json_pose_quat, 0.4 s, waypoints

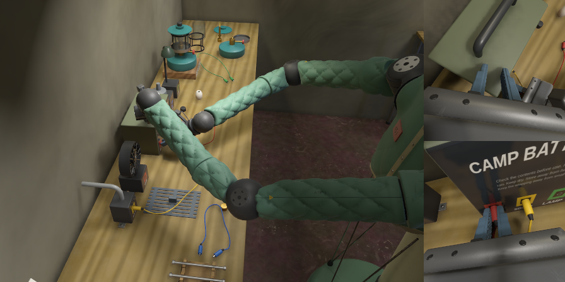R 942 -292 53, 81 1 -59, 1 -100 0, 12. L 991 -292 174, 21 -55 -81, -94 -35 0, 25. Base. Camera 604 817 1037, 9 -75 -65, -99 -12 0
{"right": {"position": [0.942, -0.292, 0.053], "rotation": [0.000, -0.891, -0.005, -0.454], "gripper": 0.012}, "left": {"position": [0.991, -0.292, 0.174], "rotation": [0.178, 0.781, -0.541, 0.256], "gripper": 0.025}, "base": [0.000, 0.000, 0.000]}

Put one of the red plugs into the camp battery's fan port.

{"right": {"position": [0.942, -0.292, 0.054], "rotation": [0.000, -0.892, -0.005, -0.453], "gripper": 0.000}, "left": {"position": [0.991, -0.292, 0.171], "rotation": [0.177, 0.782, -0.541, 0.254], "gripper": 0.026}}
